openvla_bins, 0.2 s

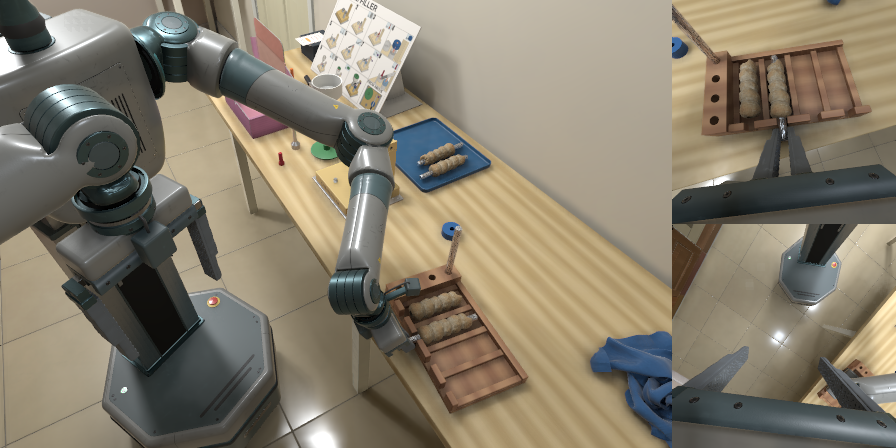R -207 104 567, 3 69 72, 56 -61 56, 128. L 142 242 926, 44 51 74, 35 66 -66, 14. Base. Camera 872, -3 -69 -72

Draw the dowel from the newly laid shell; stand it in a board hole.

128 128 128 128 128 128 255 128 128 128 128 128 128 20 128 128 128
